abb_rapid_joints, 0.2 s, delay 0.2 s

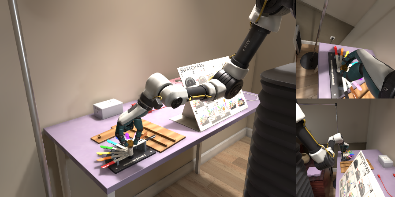R joints 2 22 97 2 -68 37, 453 -406 73, 0 1 -100, 85 -53 0, 17, tips 16 30 124, 25 61 125, 7 64 126, -10 41 57, -21 41 52. Torso joints 444. Base. Camera 857 232 508, -57 -75 -34, -79 61 -1
MoveAbsJ [2.1,22.4,96.7,1.7,-67.7,37.3], vmax, fine, tool0;
g_MoveTo 17.4;
Set_thumb [16.4,30.5,124.1];
Set_index [24.8,61.5,125.4];
Set_middle [6.6,64.3,125.6];
Set_ring [-9.7,40.9,56.9];
Set_little [-21.5,40.6,51.8];
Set_torso [444.1];
Set_base [0.0,0.0,0.0];

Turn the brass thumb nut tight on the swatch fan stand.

MoveAbsJ [17.2,9.6,78.2,-27.8,-92.9,84.7], vmax, fine, tool0;
g_MoveTo 2.7;
Set_thumb [14.9,42.4,120.1];
Set_index [22.6,52.2,122.3];
Set_middle [5.9,53.6,121.5];
Set_ring [-10.6,43.4,55.5];
Set_little [-21.4,41.3,51.1];
Set_base [-0.1,0.0,0.0];
